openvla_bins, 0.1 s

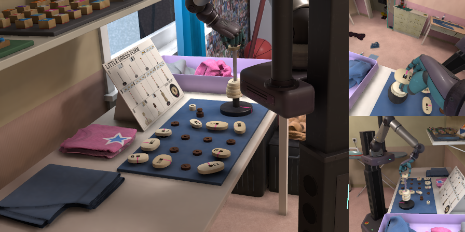R 234 -272 1966, 24 70 68, 90 10 -42, 27, tips 15 16 124, 15 73 126, 7 44 65, -10 41 59, -21 41 53. Base. Camera 783, -7 -93 -37

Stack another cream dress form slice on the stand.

129 144 135 128 128 128 33 128 128 128 128 128 128 128 128 128 128 128 128 128 128 128 128 128 128
